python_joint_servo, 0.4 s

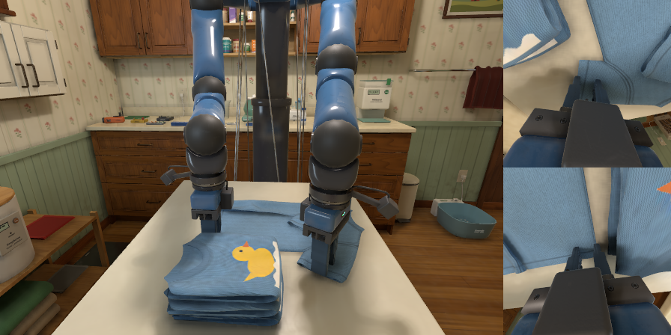R joints -13 33 54 0 -87 -78, 611 -98 855, 0 0 -100, 100 1 0, 26. L joints -9 48 26 0 -74 -111, 663 123 854, 1 0 -100, -86 50 -1, 26. Torso joints 748. Base. Camera 1073 35 1180, -94 -10 -33, -10 99 -1
right.servo_j([-0.219, 0.582, 0.939, -0.001, -1.523, -1.367])
right.gripper.move(0.026)
left.servo_j([-0.156, 0.843, 0.452, 0.002, -1.291, -1.943])
left.gripper.move(0.026)
torso.move(0.748)
base.move(0.000, 0.000, 0.000)

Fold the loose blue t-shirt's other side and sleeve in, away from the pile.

right.servo_j([-0.220, 0.573, 0.950, -0.001, -1.524, -1.365])
right.gripper.move(0.018)
left.servo_j([-0.155, 0.825, 0.480, -0.001, -1.304, -1.948])
left.gripper.move(0.016)
